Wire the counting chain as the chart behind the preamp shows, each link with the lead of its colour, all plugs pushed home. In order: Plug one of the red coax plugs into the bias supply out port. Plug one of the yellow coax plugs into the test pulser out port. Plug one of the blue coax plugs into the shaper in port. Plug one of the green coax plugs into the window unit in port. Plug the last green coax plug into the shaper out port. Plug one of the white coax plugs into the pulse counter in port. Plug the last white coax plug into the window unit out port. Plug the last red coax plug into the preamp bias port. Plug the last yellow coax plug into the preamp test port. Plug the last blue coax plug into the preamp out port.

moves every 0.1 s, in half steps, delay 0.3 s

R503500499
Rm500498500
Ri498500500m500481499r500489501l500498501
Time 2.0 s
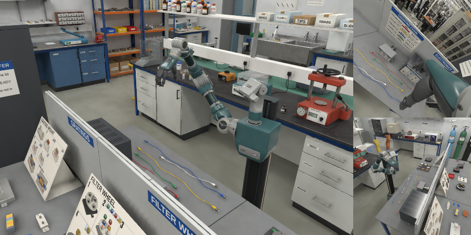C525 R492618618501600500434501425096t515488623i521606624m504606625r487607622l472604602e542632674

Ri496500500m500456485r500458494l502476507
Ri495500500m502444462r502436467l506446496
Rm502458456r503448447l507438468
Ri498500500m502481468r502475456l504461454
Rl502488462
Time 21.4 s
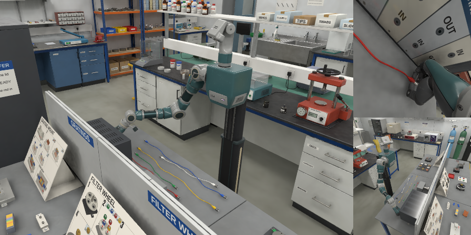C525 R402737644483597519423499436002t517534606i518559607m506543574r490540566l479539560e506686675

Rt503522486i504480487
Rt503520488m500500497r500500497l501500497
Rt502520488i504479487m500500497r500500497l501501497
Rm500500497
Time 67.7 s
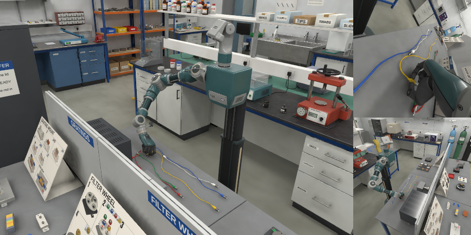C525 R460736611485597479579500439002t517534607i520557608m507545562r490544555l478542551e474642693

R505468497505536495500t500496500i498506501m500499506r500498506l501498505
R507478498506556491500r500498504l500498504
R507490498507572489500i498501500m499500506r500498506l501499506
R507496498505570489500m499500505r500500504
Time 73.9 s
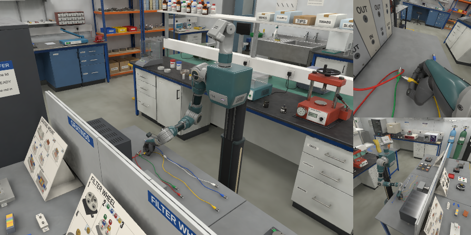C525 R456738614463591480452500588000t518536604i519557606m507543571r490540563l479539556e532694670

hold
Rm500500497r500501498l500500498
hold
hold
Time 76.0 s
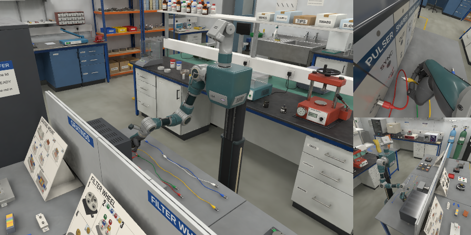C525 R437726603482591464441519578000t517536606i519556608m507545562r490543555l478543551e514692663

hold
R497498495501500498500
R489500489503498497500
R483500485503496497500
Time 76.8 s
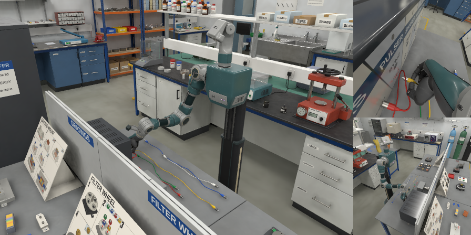C525 R434727602484592465440519578000t518535606i519556608m507545562r490543555l478543551e512692661

hold
hold
hold
hold
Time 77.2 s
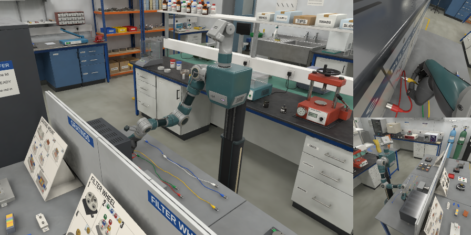C525 R432727600485593465439519577000t518535606i519556608m507545562r490543555l478543551e510691659

hold
hold
R502498499
R501498498
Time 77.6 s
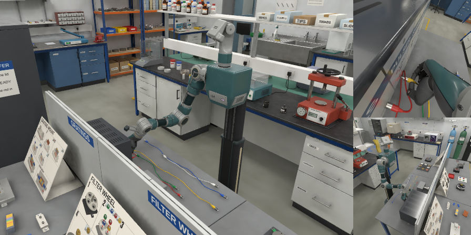C525 R432727600486593465439519577000t518535606i519556608m507545562r490543555l478543551e510691659

R497498495
R496498493
R494498490500502500500
R494498490500506500500t502513493i503487492l501499500
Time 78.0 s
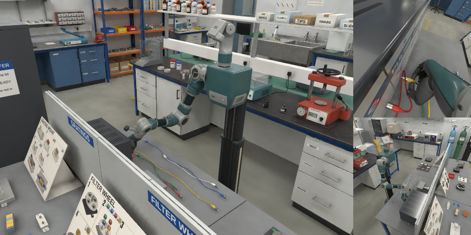C525 R432726600486593465439519577000t518535606i519556608m507545562r490543555l478543551e510691659

R492498490500506500500t502516492i503485491
R492498490500506500500t503518490i504483489
R492498490500506500500t503520488i504481487
R493498488500506500500t505522486i505479485
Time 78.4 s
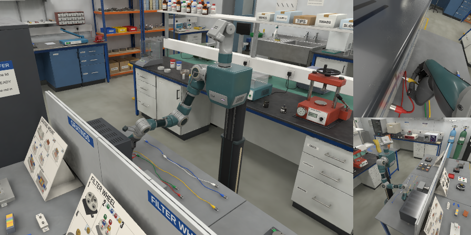C525 R431726599485593466441519578000t517536606i519556608m507545562r490543555l478542551e508691656

R491498487t505524484i505477483
R491496487499502502500
R491496487499502502500
R490498485
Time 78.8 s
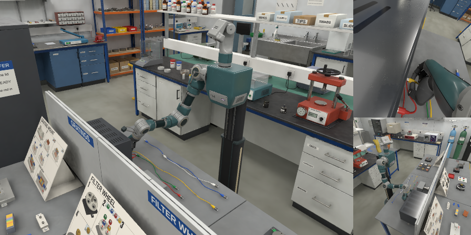C525 R430727598484593467444519581000t515536606i519556608m507545562r490543555l478542551e508691654

R492498485500502500500
R493498488
hold
hold
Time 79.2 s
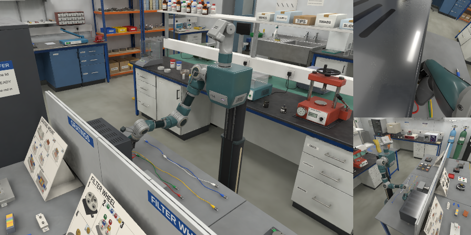C525 R429726597483593467446519582000t514537606i519556608m507545562r490543555l478542551e507691652

R496498491497498503500
R500498494494496507500
R501498496494494509500
R504498499494494509500
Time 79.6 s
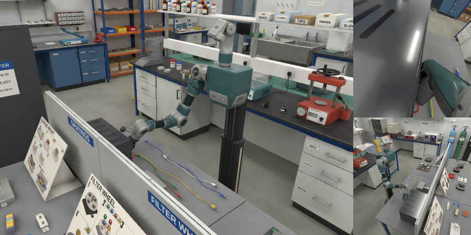C525 R429726597483593467446519582000t514537606i519556608m507545562r490543555l478542551e507691652

R508498502494496509500e510500525
R510498503496496507500
hold
R508498502498498501500t505524483i505476482
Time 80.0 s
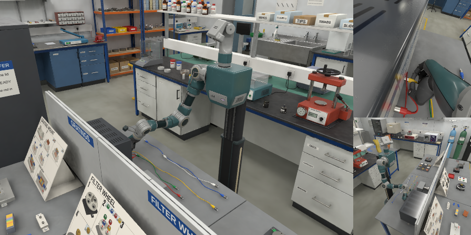C525 R429726597479591463443519580000t515537606i519556608m507545562r490543555l478542551e510692655

hold
hold
hold
hold
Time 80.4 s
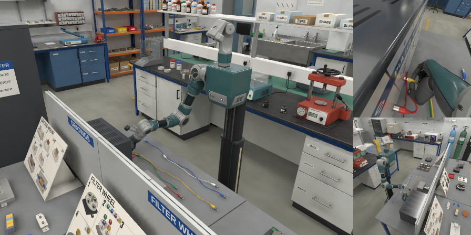C525 R429726597477589461441519578000t516537606i519556609m507545562r490543555l478542551e511692658

hold
hold
hold
hold
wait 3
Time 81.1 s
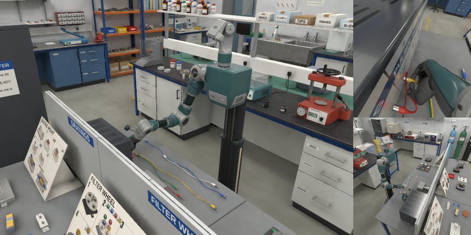C525 R429726598477589460441520578000t517536607i519556609m507545562r490543555l478542551e511692659

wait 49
R504498501t504523484i505478483m500499501r500500501l500500501
R502498501t502512493i502490492m500499505r500499502
R502496499t501498499i500504497m500499507r500497506l501498505
R502492499t501492500i499510499m500498509r500498509l501497508
R504488501t501490501i499510500m500500504
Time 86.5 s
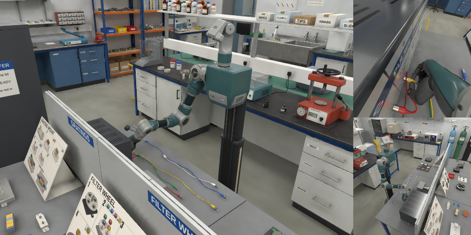C525 R429726598477589460441520578000t517536607i519556609m507545562r490543555l478542551e511692659

R508484508t500491501i499508501m500500502r500500504
R516478519504490499500i500502500m500500503r500500502
R522476533509476496500t500498500i500499500
R523486552517456492500t500501500
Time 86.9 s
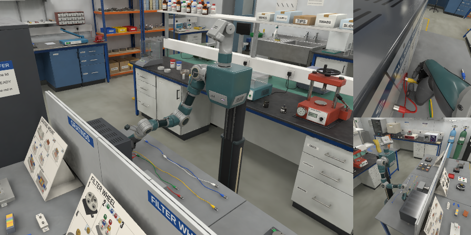C525 R430725598477589460441520578008t518530606i518564607m507543571r490540564l479539558e511691658

R526498565524438488500e482464607
R529506578532422490500t500502500e477444631
R535508586537410493500e479424639
R540508590540406498500e481404640
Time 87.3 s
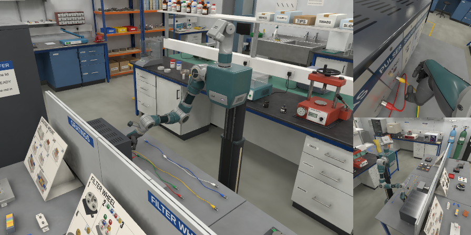C525 R434722605487592463428517568013t518526607i518566608m507543574r490540566l479539559e511690669

R544508589540406505500e484386630
R544510589538408512500e489372617
R543510586535414518500e492366599
R540510573528426518500
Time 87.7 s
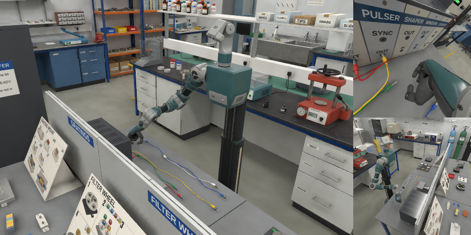C525 R441724624507599488402509516012t518528607i518566608m507543574r490540566l479539559e507674697

R534508559523438516500
R526506542515454514500
R519506530508470510500
R510502515505486505500
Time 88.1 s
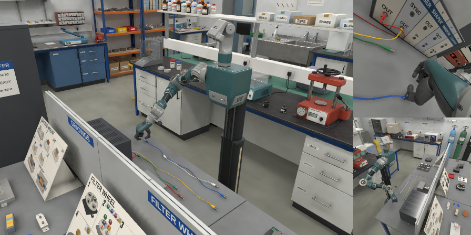C525 R450726644495599515410502456012t518528607i518566608m507543574r490540566l479539559e505648719

R503500505
R500500500500500500500
hold
hold
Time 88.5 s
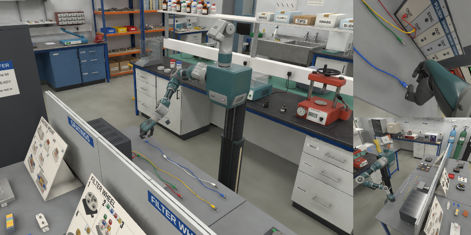C525 R454727651483597520424500435012t518528607i518566608m507543574r490540566l479539559e508639724

R501518504
R502536509
R502538509
R503534505
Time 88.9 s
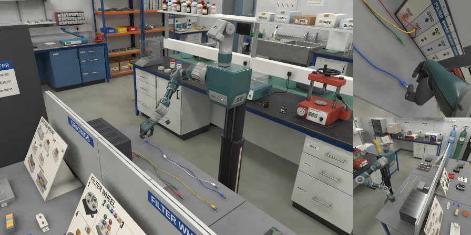C525 R454727651483597520424500435012t518528607i518566608m507543574r490540566l479539559e508638724

R501530502
R500526500
R501514498
R504508499t500502500i500498501
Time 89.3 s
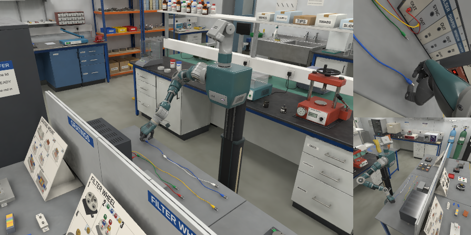C525 R454735653483597520424500435012t518528607i518566608m507543574r490540566l479539559e510644723

Rt500504500i500496501
hold
Rt501504500i501496501
Ri500496501
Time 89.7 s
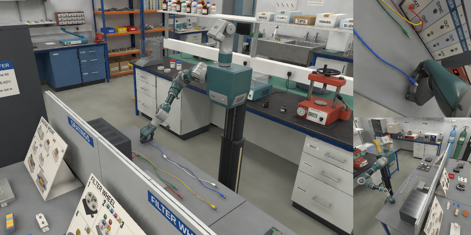C525 R453738653483597519424499435011t517528606i518565607m507543574r490540566l479539559e511646722

hold
R503506503502500499500t500502500i500496501
Rt500503500
Rt500501501i500499501
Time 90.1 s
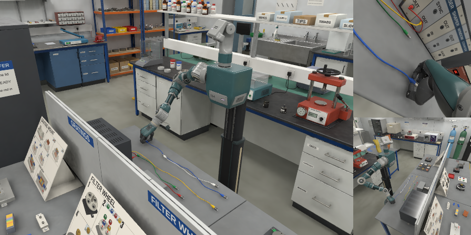C525 R453738652483597519424499435004t517532606i518560607m507543574r490540566l479539559e511647722

Rt501507497i501494497m500501499r500500499l500501499
Rt502515491i503486491m500500497r500500497l501501498
Rt504522486i505480486l501500497
R504506501m500500497r500500497l501501497
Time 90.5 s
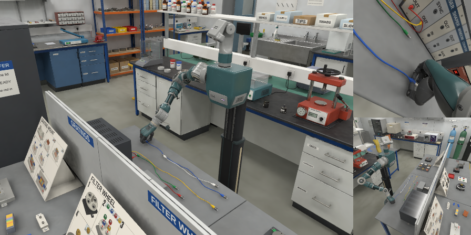C525 R453738652483597519424500435001t517534606i518558607m507543574r490540566l479539559e511646722

Rt503521487i505479487m500500497r500500497
Rm500500497l500500498
Rm500500497r500500497l500500498
R506508502m500500497l500500498
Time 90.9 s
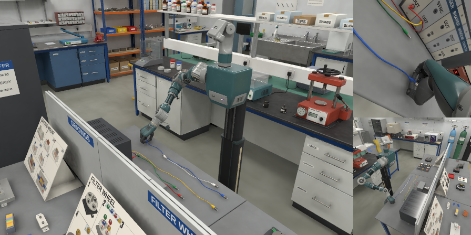C525 R453738652483597520424500435000t519537605i519557606m507543571r490540563l479539556e511646722

hold
Ri505479486m500500497r500501497l500501498
hold
hold
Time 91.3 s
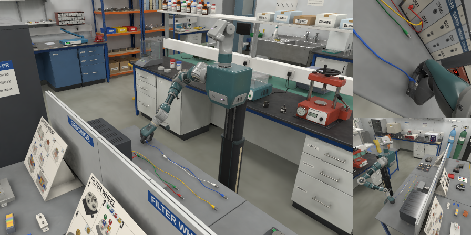C525 R453738652483597519424499435000t519537605i519557607m507543567r490540560l479540554e511646722

Rm500501498r500501499l500501499
R504500501
R504488499502496501500
R506482493502486501500t501520487i505479485r499501499e479464507
R513484489500470500500t501517489i504482487m500501499l500500499e467450506
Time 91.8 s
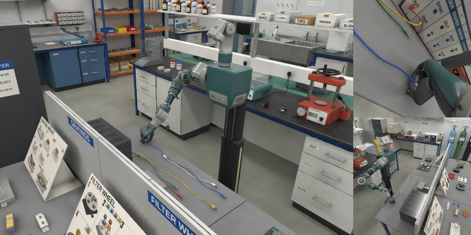C525 R453738652482597519424499435000t519537605i519557607m507543564r490541557l478541552e511646722

R523492485500450500500t500513493i503486491m500501498r500501498l500501498
R531496484500432500500t500508496i502489494r500501498
R536498481502420499500i502489493r500501499l501500500
R539498479502412499500t501512494i503487491m500500501
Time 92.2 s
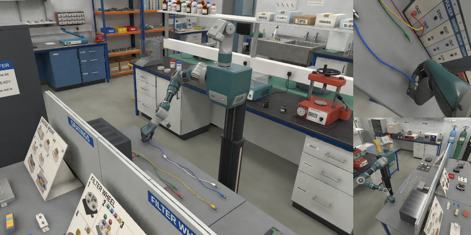C525 R454735652481596518432500427000t518537605i519557607m507545563r490542556l478542551e507640723

R535498478501418498500t502515492i504485489r500500501l500499501
R526498482500436500500t502517490i504483487
R516498486500450500500t503519488i505481485
R514498487500456500500t503518489i504481486e475490479
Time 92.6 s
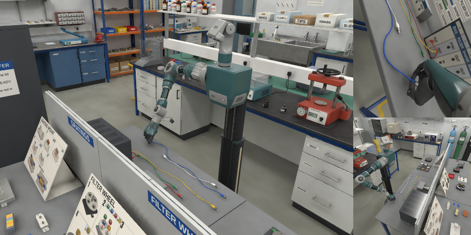C525 R460735648474596507474500403000t517536605i518557608m507545561r490543555l478542550e495626720

R510496486500456500500t503514493i504485489m500500499r500501499l500501500e492506492
R509500482501452498500t502509496i502489492
R504504476502448499500t502511495i503487491l501500500
R499504473502446501500t502514493i502485489m500500501
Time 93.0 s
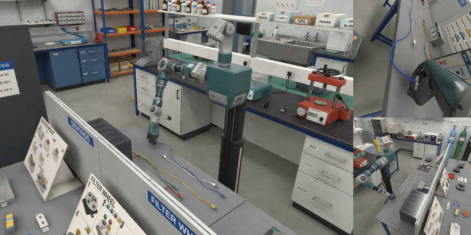C525 R465734644474596494524500403000t516537605i519557607m507545562r490543556l478542550e486621714

R498504470502446501500t504516491i499484488r500499501
R497504472502450501500t505518489i503481485
R497508479500464500500t505520488i505479484
R502512486500478500500
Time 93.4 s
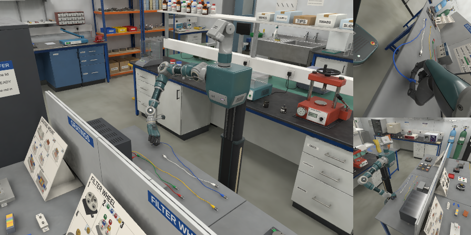C525 R466735639479597485558500419000t516537605i520557607m507545561r490544555l478542550e486628713

R504510493500490500500t504517491i504482487r499501499
Rt503512494i503486490m500500499l500501499
R502498501t502508497i502490493
Rt502507497
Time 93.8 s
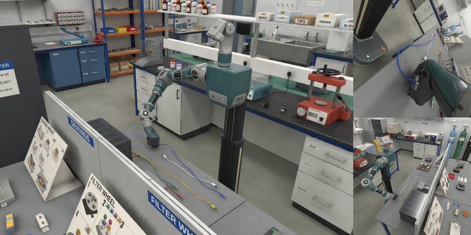C525 R465737634484597480578500438000t517537605i519556607m507545562r490543556l478542550e487639710

Rt502508497l500499501
hold
Rt501504499i501495497
Rt499500500i500500501l500501499
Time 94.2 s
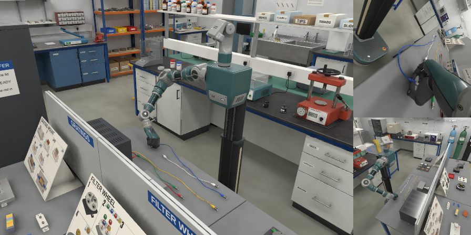C525 R465737634484597479579500439000t517536605i519556607m507545561r489544555l478543550e487640709

R502498501t500499500i500501500
Rt500499499i500502500
R502498499t500498500i500502499
Rt500497501i500503500m500500501r500500501l501500501
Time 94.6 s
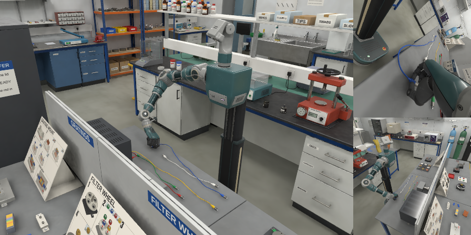C525 R465737634484597479579500439001t517535606i519557607m507545561r489544555l477542550e487640710

Rt500493502i499507500m500499505r500500503l501498503
Rt500495500i499506500m500498507r500499505l501498504
Rt500498500m500499506r500497507l501498504
Rm499500506r500498504l501498506
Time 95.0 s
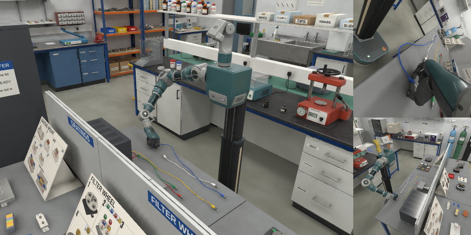C525 R465737634484597479579500439004t517533606i518559607m507545561r489544555l477543549e487640710

Rm499500506r501497504l501499503
R502498501r501498503
R502492501m500500502r500499503l500500502
R502484499m500500501
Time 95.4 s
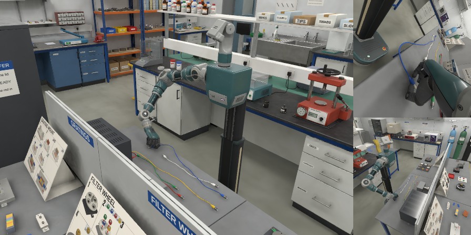C525 R465737634484597479579500439011t517528606i517565607m507544569r490541562l478540555e487640710

R504474499
R504464499m500500501r500500501l501500501
R502466499l501500501
hold
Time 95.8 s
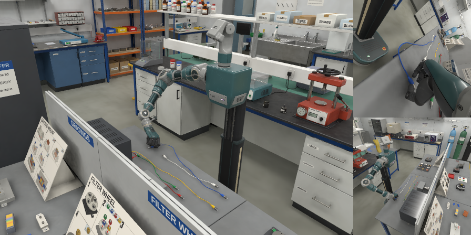C525 R465735634484597479579500439011t517529607i517566607m506544573r490540565l478539558e486638710

hold
hold
Re507508504
Re519526507
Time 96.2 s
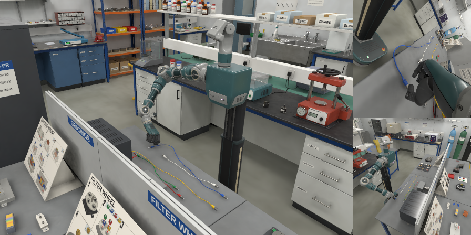C525 R465730634484596479579500439011t517529607i517566607m506543574r490540566l479539559e485633711

Re527536509
R504498501e533544509
Re539550508
Re544558506
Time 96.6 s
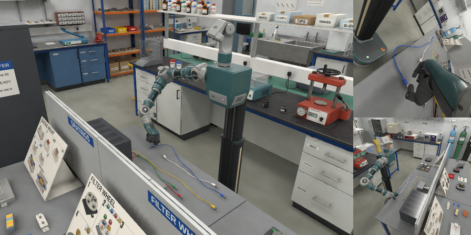C525 R465730634484596479579500439011t517529607i517566607m506543574r490540566l479539559e487635712

R502500501e548564500
Re552568493
R502500501e551570487
R504500501e553572479
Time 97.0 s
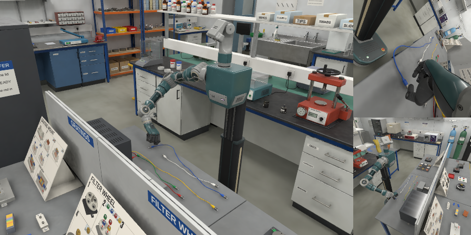C525 R465729634484596479579500439011t517529607i517566607m506543574r490540566l479539559e495646713

Re551572470
R502498501502500501500e550570462
R502500501e547570455
Re545566448
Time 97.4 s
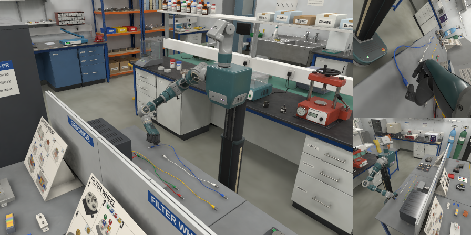C525 R465730634484596479579500439011t517529607i517566607m506543574r490540566l479539559e506661711

Re540562443
R502500499e534552445
Re518530465
hold
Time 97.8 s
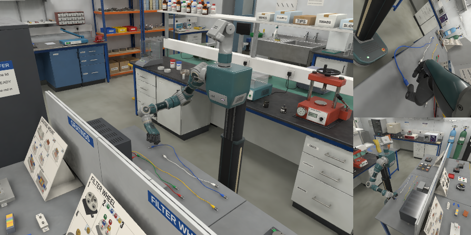C525 R465729634484596479579500439011t517529607i517566607m506543574r490540566l479539559e517676702

hold
hold
hold
R502472499
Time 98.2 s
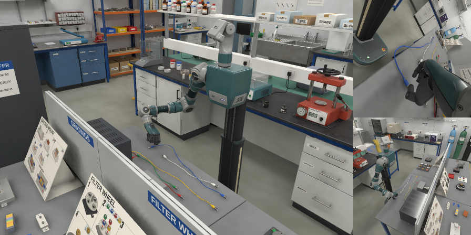C525 R465730634484596479580500439011t517529607i517566607m506543574r490540566l479539559e522683694

R502444499500502500500
R502418501e477468533
R504406499e467460539
R502416499e468462535
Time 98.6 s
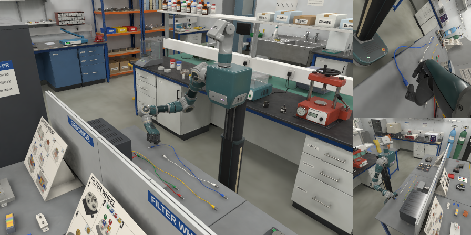C525 R465729634484596479580500439011t517529607i517566607m506543574r490540566l479539559e521682694

R502440499e471466530
R502470499e482476520
R502490499
hold
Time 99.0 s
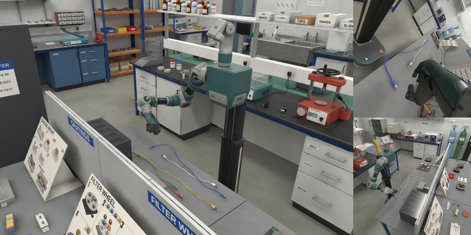C525 R465711634483596480579501439011t517529607i517566607m506543574r490540566l479539559e516675701

hold
hold
R502500494498500499500
R501498488496502501500
R501498480491504502500e504500499
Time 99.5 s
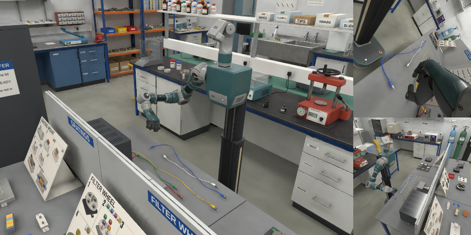C525 R465706634484597480579500439011t517529607i517566607m506543574r490540566l479539559e514672704

R501498473487508501500e506500502
R501498465483510502500e506502502
R499494458481512503500e509506498
R497490451477516502500e511506497
